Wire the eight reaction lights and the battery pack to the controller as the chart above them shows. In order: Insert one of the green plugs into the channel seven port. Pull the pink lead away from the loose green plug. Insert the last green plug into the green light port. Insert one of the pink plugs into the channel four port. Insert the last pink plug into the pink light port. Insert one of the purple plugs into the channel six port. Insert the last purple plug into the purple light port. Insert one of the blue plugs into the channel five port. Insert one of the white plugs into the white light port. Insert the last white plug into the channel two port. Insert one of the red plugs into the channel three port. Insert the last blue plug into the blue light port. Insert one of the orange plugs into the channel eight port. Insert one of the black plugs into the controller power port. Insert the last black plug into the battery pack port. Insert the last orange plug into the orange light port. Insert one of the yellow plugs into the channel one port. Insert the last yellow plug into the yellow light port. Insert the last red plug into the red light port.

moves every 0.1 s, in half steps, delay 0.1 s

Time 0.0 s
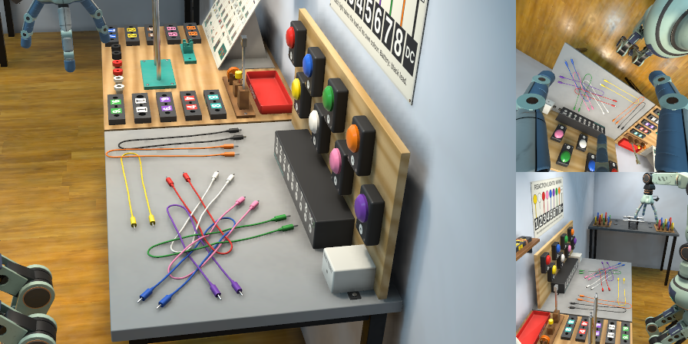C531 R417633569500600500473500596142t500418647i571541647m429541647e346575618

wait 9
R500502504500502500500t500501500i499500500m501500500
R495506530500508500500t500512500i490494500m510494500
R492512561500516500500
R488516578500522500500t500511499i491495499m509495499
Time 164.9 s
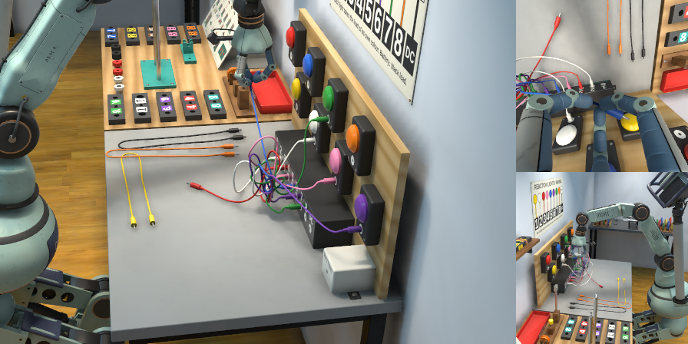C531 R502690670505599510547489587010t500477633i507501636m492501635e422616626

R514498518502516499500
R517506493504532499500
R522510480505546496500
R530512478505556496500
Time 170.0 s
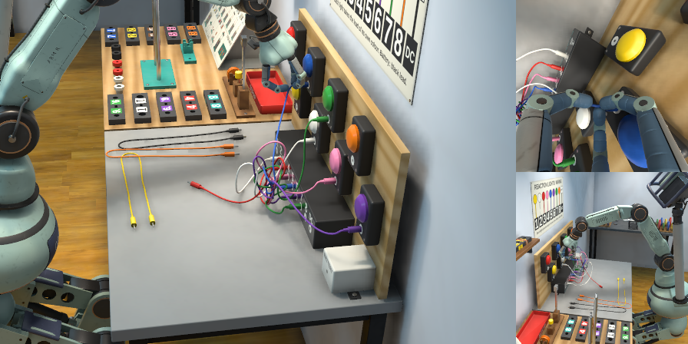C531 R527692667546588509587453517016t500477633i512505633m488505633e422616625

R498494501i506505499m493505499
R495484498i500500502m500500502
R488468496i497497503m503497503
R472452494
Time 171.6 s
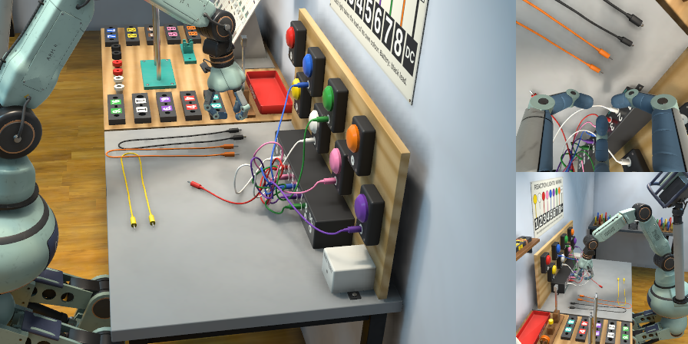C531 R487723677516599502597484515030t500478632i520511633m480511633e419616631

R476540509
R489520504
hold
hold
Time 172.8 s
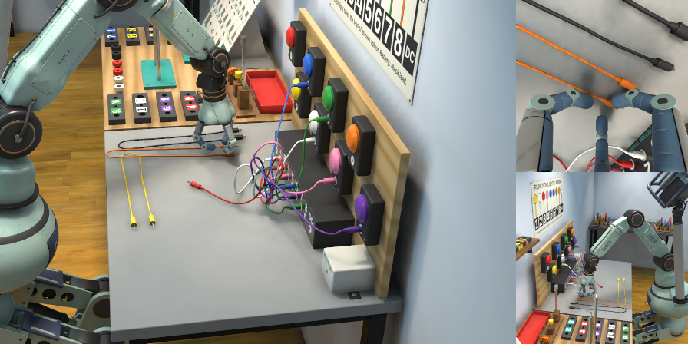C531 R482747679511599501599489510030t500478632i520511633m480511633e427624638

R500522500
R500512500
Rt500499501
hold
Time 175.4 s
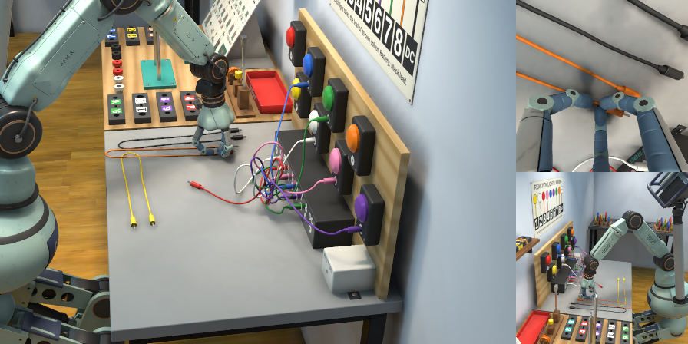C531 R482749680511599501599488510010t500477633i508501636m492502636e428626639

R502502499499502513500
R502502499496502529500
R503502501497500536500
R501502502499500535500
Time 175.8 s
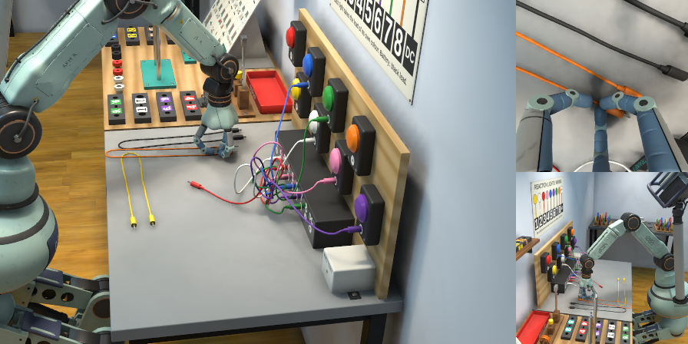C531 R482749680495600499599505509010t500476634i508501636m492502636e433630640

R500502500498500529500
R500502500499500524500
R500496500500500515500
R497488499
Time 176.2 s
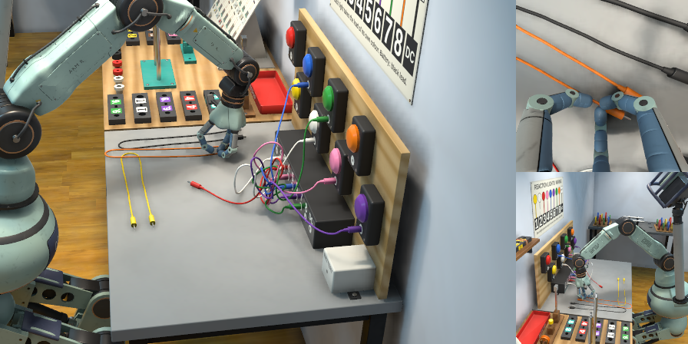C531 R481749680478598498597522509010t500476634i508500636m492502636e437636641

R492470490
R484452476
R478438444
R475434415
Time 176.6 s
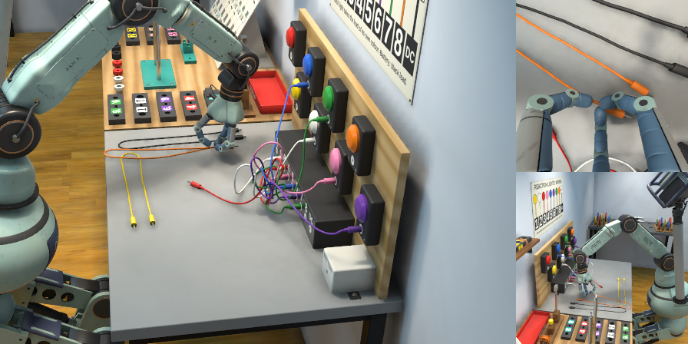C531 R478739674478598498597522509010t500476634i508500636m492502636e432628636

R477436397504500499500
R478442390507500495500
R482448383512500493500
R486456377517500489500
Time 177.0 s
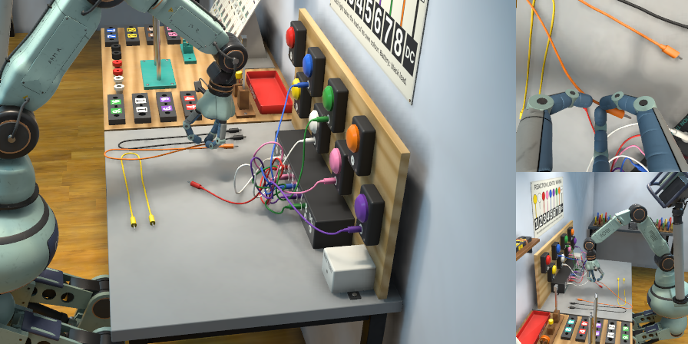C531 R474727650482598505598518510010t500476634i508500636m492502636e420614622

R495470373521500488500
R503482370521500488500
R512500373521498488500
R521510372520498486500
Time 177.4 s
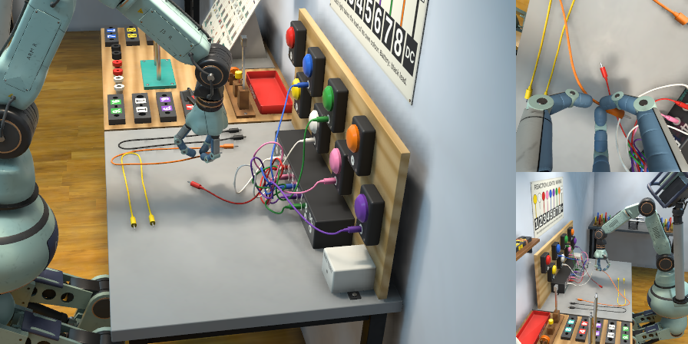C531 R475723624491597522599506512010t500476634i508500636m492502636e412608611

R525516372520498486500
R529522377519496488500
R545534390519496488500
R563548409519496488500
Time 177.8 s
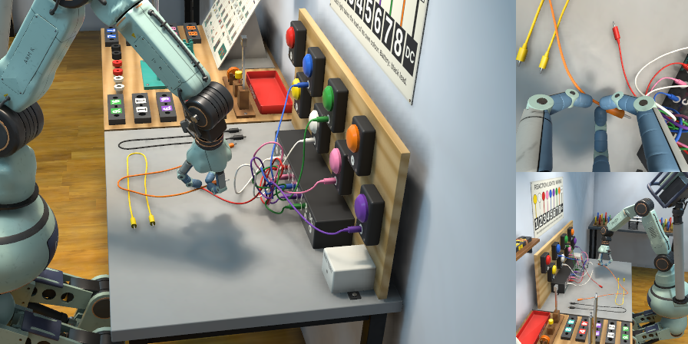C531 R482727598500593537599495514010t500476634i508500636m492502636e421614600

R583562448513498490500
R596566486506498493500
R589544513
R575520522
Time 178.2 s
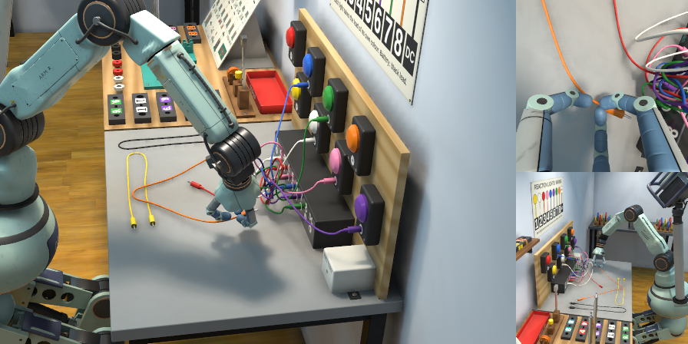C531 R501739592503590544598490515010t500476634i508500636m492502636e437628591

R565510524
R557508520
R549506520
R543504516
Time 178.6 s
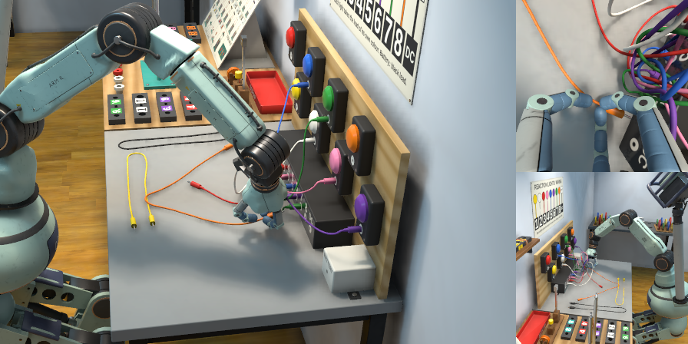C531 R513741596503590543598490516010t500476634i508500636m492502636e444635592

R536504514
R528504511
R520502507
R517502504
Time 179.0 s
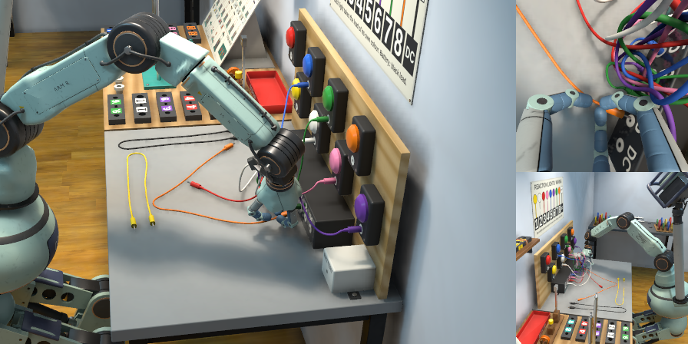C531 R520742598503590543598489515010t500476634i508500636m492502636e447639593

hold
R503500501
hold
hold
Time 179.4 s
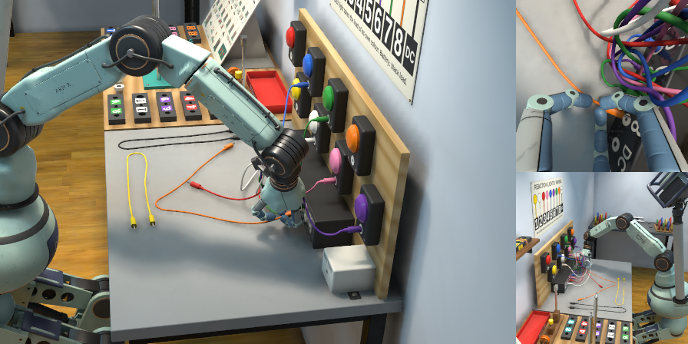C531 R521742599503590543598489515010t500476634i508500636m492502636e448640593

hold
hold
hold
hold
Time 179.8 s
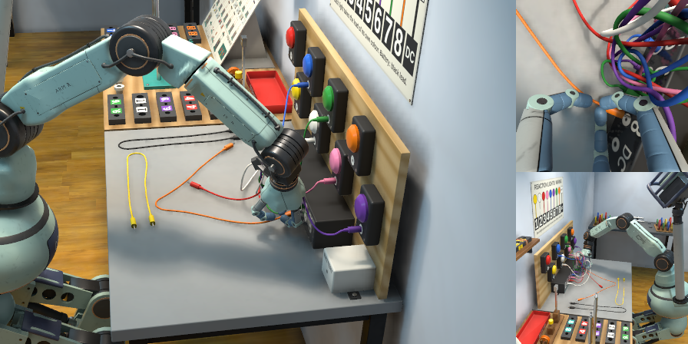C531 R521742599503590543598489515010t500476634i508500636m492502636e448640593

hold
R500506494
R502514489
R505516491
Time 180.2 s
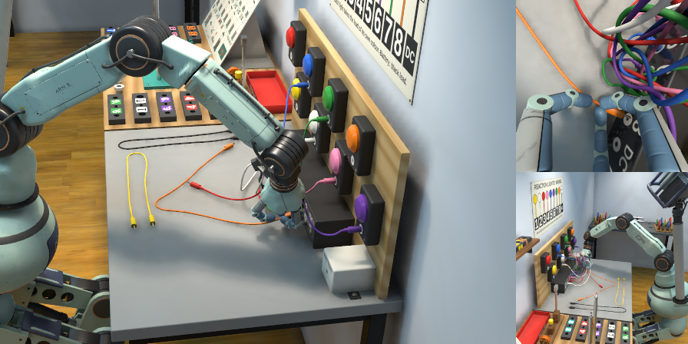C531 R521743597503590543598489515010t500476634i508500636m492502636e448641592

R510512498
R513510499
R511510500
R507504502
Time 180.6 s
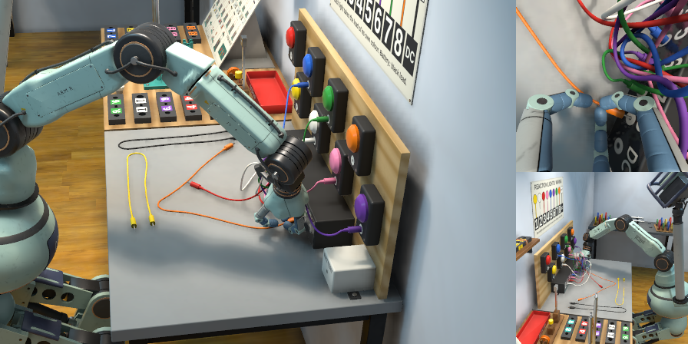C531 R523746597503590543598489515010t500476634i508500636m492502636e450644591

R505494502
R503488501
R504486500502502499500
R505486502502504493500
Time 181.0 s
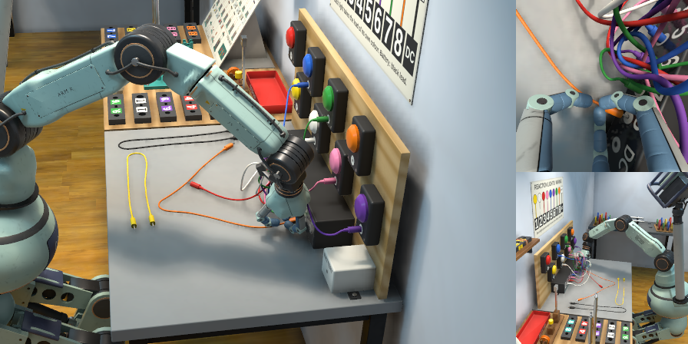C531 R524744597504590544598489515011t500476634i508499635m492500635e450644592

R509486501503506486500
R514490503506510476500
R519494503507516469500
R520496503508518465500
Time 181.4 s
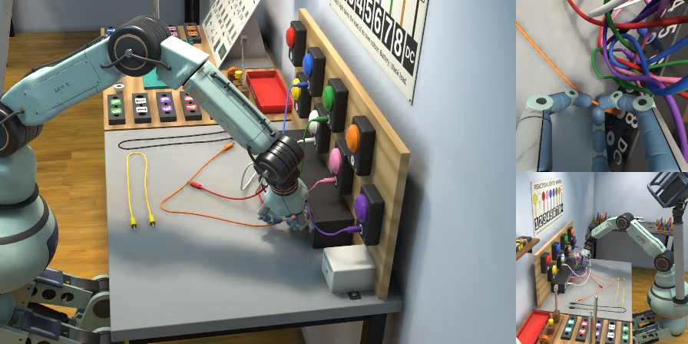C531 R526743598520587546596474507012t500475634i508497635m492497635e446638592

R525494503507518463500
R529496504503512475500
R529496502
R527496502
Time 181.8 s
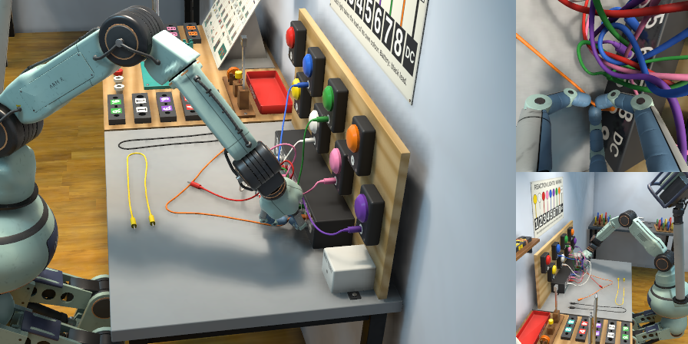C531 R529742598537581546591459499017t500473635i508492633m492492632e444636592

hold
hold
R504496500
R490498497
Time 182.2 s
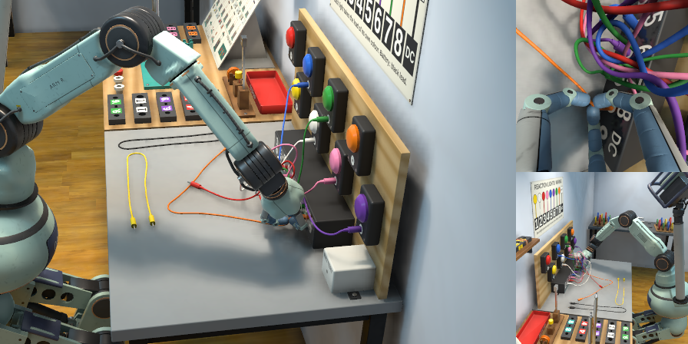C531 R529742598538580546591458499017t500473634i508492633m492492633e444635592

R486500497
R486500497
R490498497
hold
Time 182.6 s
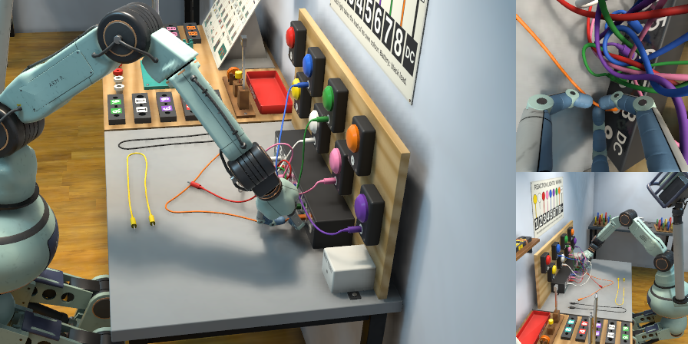C531 R526742598538580546591458498010t500477633i508500636m492500636e442633592

hold
hold
hold
Rt500501499i513512495m487512495
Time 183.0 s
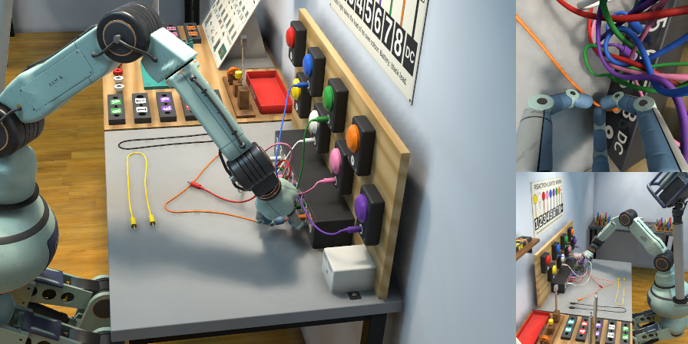C531 R526742598538580546591458498010t500477633i508501636m492500636e442633592

Ri515514494m484514494
R499494496t500501499i516515494m483515494
R499494496i507505500m493505500
R495486493t500499500i501500502m500500502
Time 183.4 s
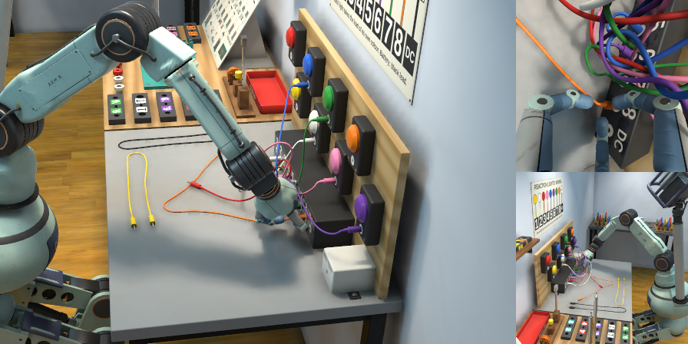C531 R526741597538580546591458498035t500478632i523514630m477514630e442633592

R489478487m503497503
R469474482i497498502
R451476478i498498501
R430480476i498498501
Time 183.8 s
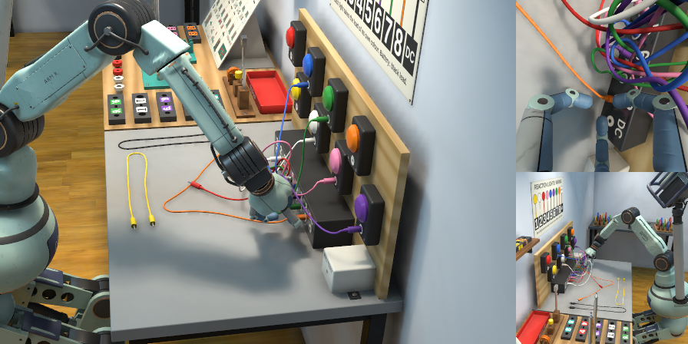C531 R519736594539580546590457498031t500477633i520512633m480512633e437628591

R417482479
R410478490i499499500
R406472507497498503500
R405468531490496508500
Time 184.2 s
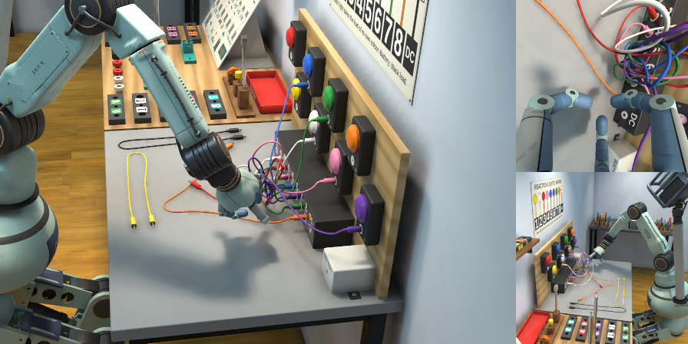C531 R500731591538580545591458499029t500477633i519511633m480512633e425617593

R403466555487496511500i501501499
R415470580485496512500
R434476599485494512500
R452480613485494512500
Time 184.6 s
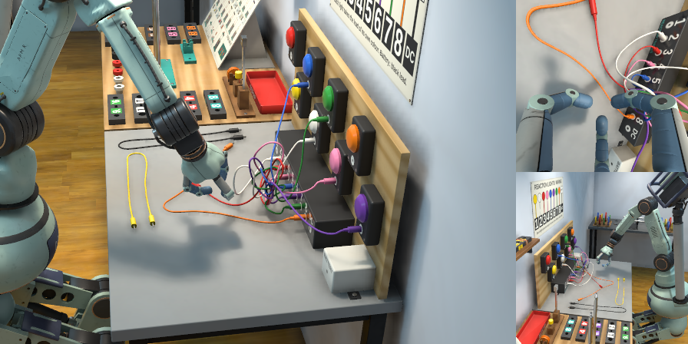C531 R482725607531587537593465505030t500477633i520511632m480511633e408607605

R463484620485494510500
R469486624487494510500
R475488624487494510500
R485490626486494508500
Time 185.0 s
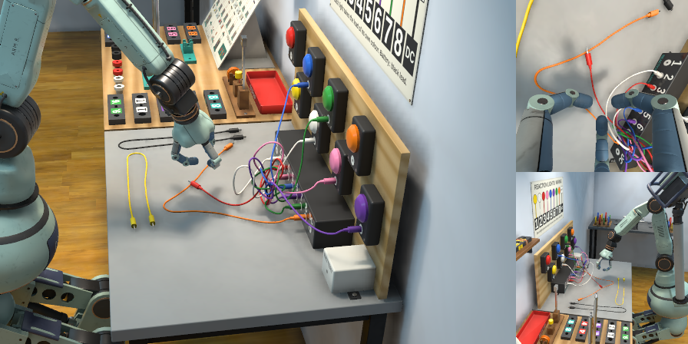C531 R474723633524593528595472513030t500477633i520512632m480511633e398603611

R496496626486494508500
R509502627486494508500
R520508628484494508500
R528512626484494508500
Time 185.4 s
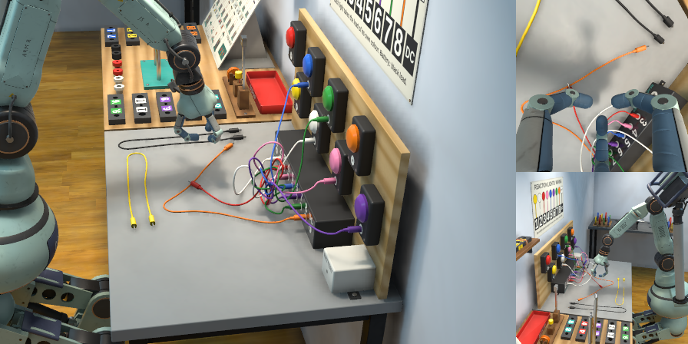C531 R475723659517597517596479520030t500477633i520512632m480511633e405606618

R533516622486494508500
R535518622485494506500
R533516618487494505500
R532516608491494504500
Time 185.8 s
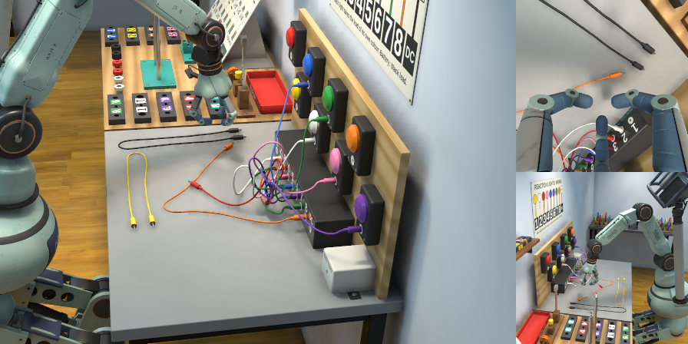C531 R482726685512599505596487527030t500477633i520512632m480511633e419617634

R528518592
R519518566
R512518541
R506510521
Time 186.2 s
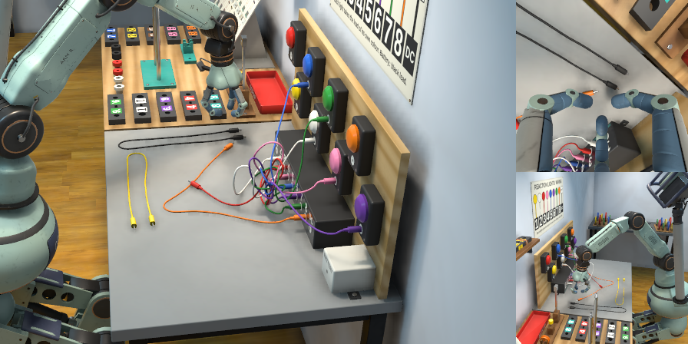C531 R486730701511599503595489528030t500477633i520512632m480511633e426626644

hold
hold
hold
R502522499
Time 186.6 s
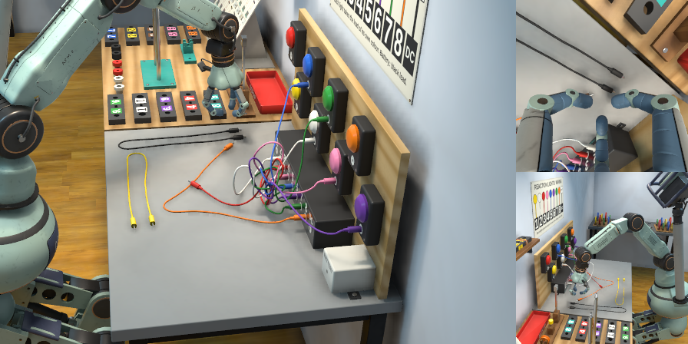C531 R487730702511599504595488528030t500477633i520512632m480511633e426627645

R504546499499498498500
R506560498
R504562499
R502556499
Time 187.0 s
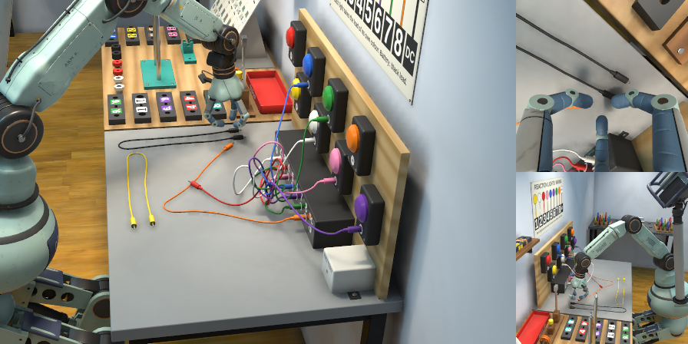C531 R488742701512599504595488529030t500477633i520512632m480511633e429632648

R500548500
R500536500
R502522499
R501510497
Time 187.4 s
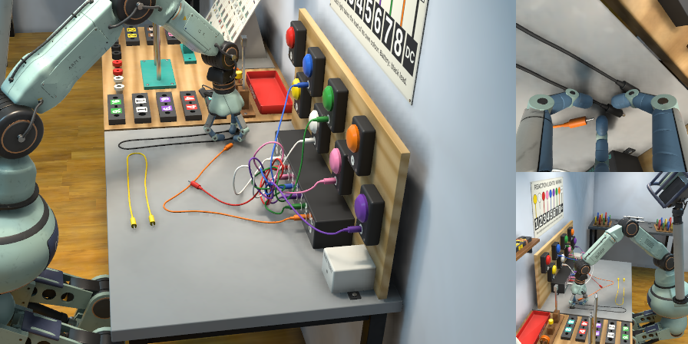C531 R488749701512599504595488529030t500477632i520512632m480511633e432635650

Rt500500501
hold
hold
Ri492496503m508496503
Ri492496502m508496502
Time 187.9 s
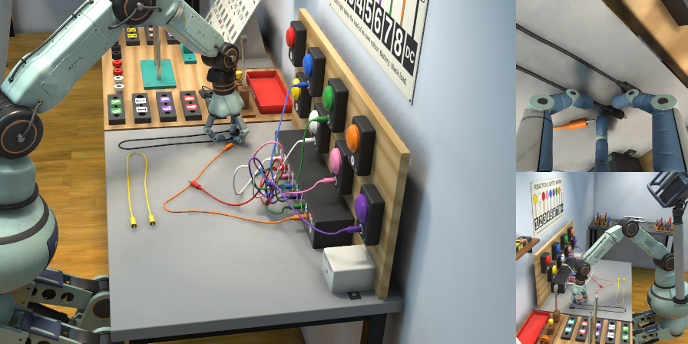C531 R488750701512599504595488529028t500478631i519511633m481511634e432635650

Ri492496502m508496502
Ri491494499m510494498
Ri490494498m510494497
Ri490494496m511494496
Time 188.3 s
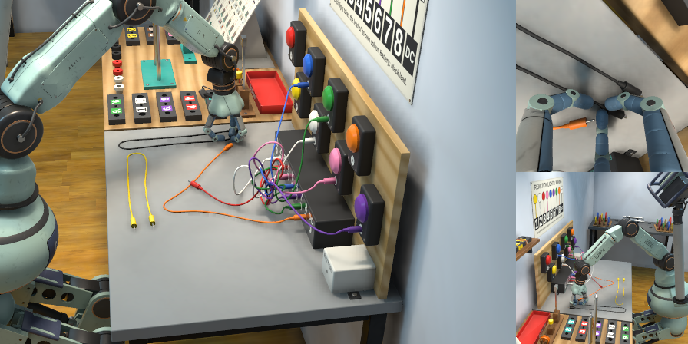C531 R488750701512599504595488529012t500478631i509505635m491505635e432635650

Ri489494495m511494495
Ri488495494m512495494
R500506500
Ri488497493
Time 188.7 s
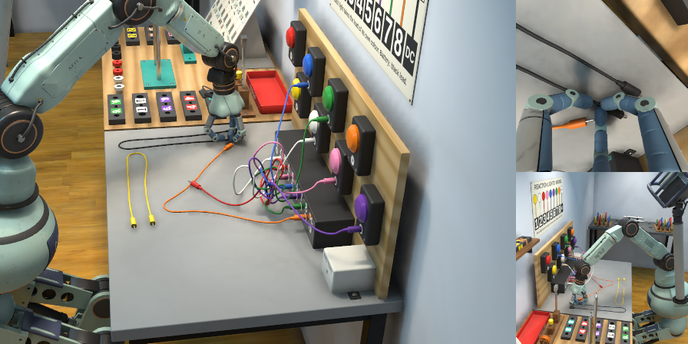C531 R488750701512599504595488529010t500477632i508502636m492502636e432635650

Rm511497493
hold
R499506498498500501500
R502506499494500513500
R502506499491500527500
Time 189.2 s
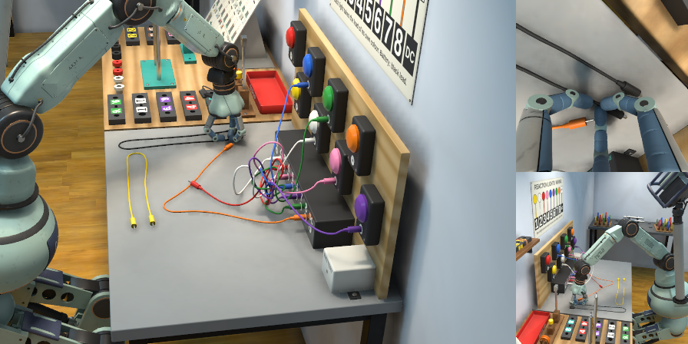C531 R488749701510599503595489529010t500477632i508502636m492502636e433637650

R502506499490500534500
R500506500490500534500
R500504500492500529500
R500502500494500524500
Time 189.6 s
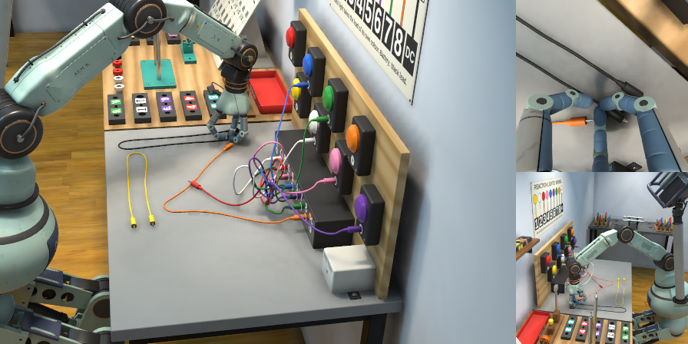C531 R488750701487599496595513529009t500477633i508501635m492501635e439648653

R497498499495500515500
R497490497
R490472491
R485454478
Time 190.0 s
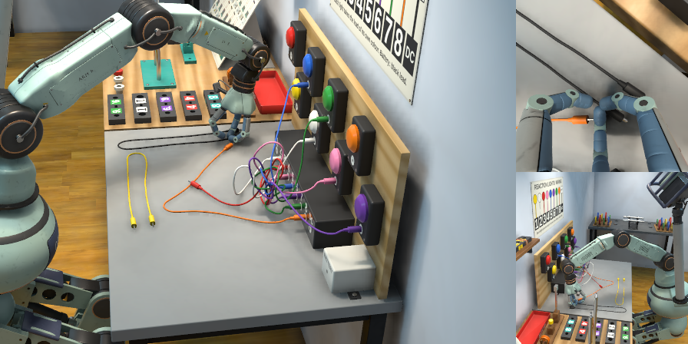C531 R487748701479598493593522529009t500477633i508501635m492501635e440649653

R476446449
R470444419501500497500
R468448403502502495500
R468452397502502493500
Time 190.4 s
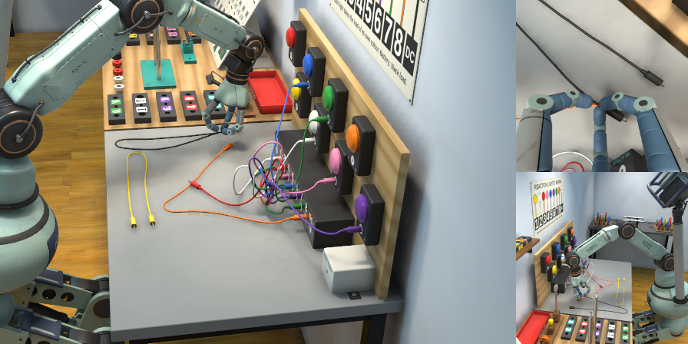C531 R482737687481598494594520529009t500477633i508501635m492501635e433631642

R469456394502502493500
R468458392501502491500
R470458389501502491500
R471460389501504491500
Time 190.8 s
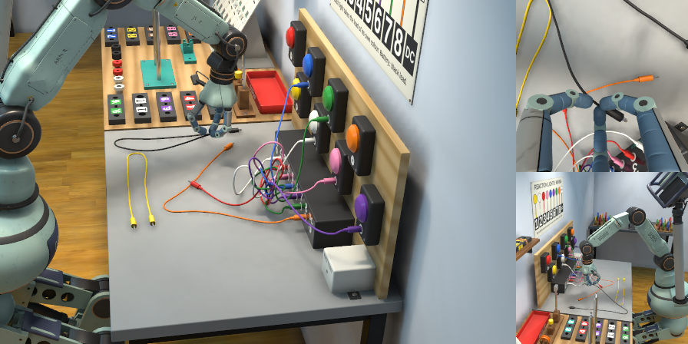C531 R475727664488599497595513527009t500477633i507501635m492501635e420615627

R480468388501504491500
R490478386501502491500
R500488380501502491500
R507498381499502492500
